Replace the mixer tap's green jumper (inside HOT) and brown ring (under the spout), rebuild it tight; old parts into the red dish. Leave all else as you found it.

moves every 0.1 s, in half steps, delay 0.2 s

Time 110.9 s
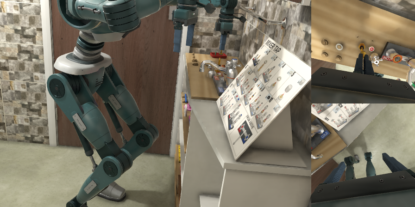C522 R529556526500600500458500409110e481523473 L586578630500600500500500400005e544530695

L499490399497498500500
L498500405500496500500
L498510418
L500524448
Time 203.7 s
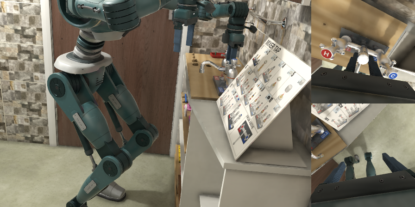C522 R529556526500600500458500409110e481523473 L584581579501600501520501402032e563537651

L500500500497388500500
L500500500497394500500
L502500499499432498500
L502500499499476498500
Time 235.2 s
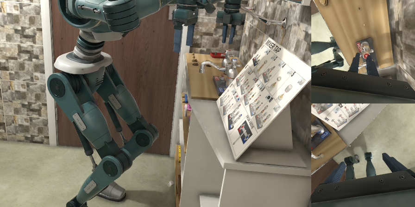C522 R529556526500600500458500409110e481523473 L584564602501600500582499443021e559525672

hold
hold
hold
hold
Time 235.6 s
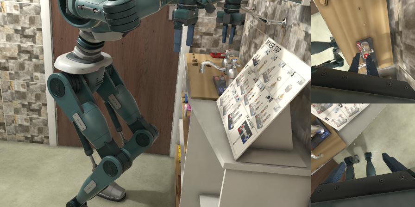C522 R529556526500600500458500409110e481523473 L584564602501600500582499443021e559525672

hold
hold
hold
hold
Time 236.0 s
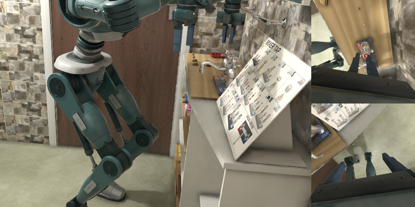C522 R529556526500600500458500409110e481523473 L584564602501600500582499443021e559525672

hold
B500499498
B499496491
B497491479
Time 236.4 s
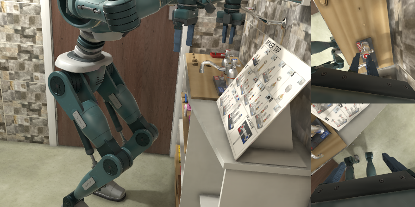C522 R529556526500600500458500409110e481523473 L584564602501600500582499443021e559525672

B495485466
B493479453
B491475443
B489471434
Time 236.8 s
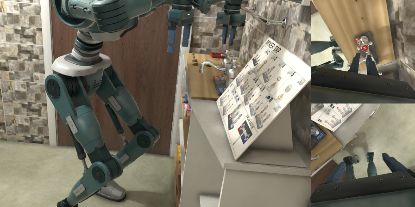C522 R523556519500600500453500412110e472523469 L582564592501600500579499438021e561525663

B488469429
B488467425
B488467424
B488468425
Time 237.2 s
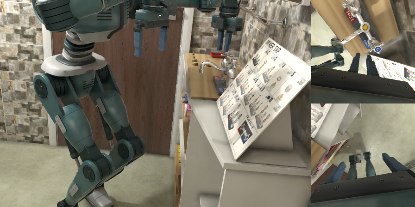C522 R497556498500600500437500422110e438523459 L569564559500600500566499425021e562525633

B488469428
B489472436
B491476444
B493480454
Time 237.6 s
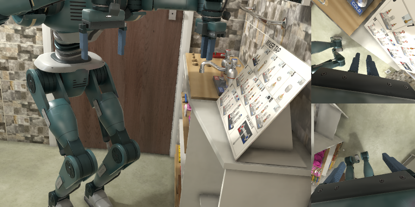C522 R463556480500600500422500438110e397523455 L547564524501600500547500412021e557525597

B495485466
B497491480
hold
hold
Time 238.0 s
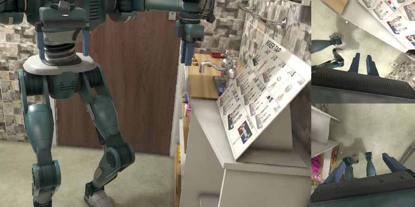C522 R440556473500600500414500450110e371523458 L529564504501600500534500406021e549525576

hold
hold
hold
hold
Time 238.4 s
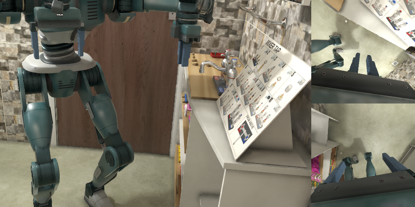C522 R438556473500600500413500451110e369523458 L528564503501600499533499406021e548525574

L497502503
L483512517500502497500
L467526536502506496536
L457544555502508496500
